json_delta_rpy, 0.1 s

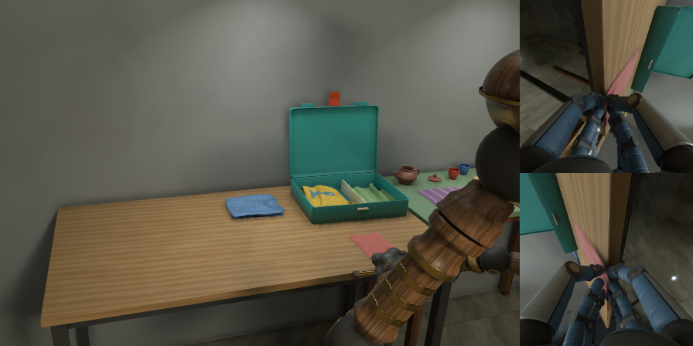R 696 -43 13, 80 39 -46, -59 65 -47, 15, tips 0 -20 179, 14 0 179, 0 15 179, -20 0 179. L 695 41 13, 79 -39 -46, 60 65 47, 5, tips 0 12 179, 13 -2 180, 1 -13 180, -13 1 179. Base. Camera -509 854 872, 89 -28 -37, -29 -96 3

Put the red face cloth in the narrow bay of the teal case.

{"right": {"grip": 0.00}, "left": {"grip": 0.00}}
